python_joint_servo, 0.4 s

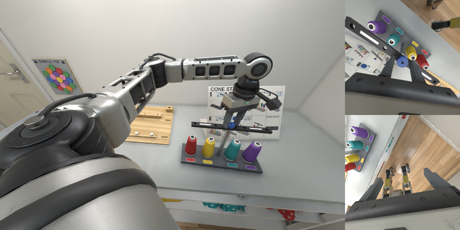R joints 125 42 -98 108 -60 97 -114, 374 -152 364, 0 0 -100, 0 -100 0, 110. L joints 92 38 -85 92 92 -96 -60, 481 168 226, 0 -1 -100, -91 40 0, 40. Torso joints 417. Base. Head 49 38. Camera 96 66 523, 51 60 -62, 76 -65 0
right.servo_j([2.187, 0.728, -1.703, 1.879, -1.047, 1.701, -1.986])
right.gripper.move(0.110)
left.servo_j([1.604, 0.662, -1.475, 1.603, 1.603, -1.680, -1.042])
left.gripper.move(0.040)
torso.move(0.417)
base.move(0.000, 0.000, 0.000)
head.move(0.863, 0.664)

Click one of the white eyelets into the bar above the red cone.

left.servo_j([1.590, 0.662, -1.455, 1.608, 1.588, -1.691, -0.315])
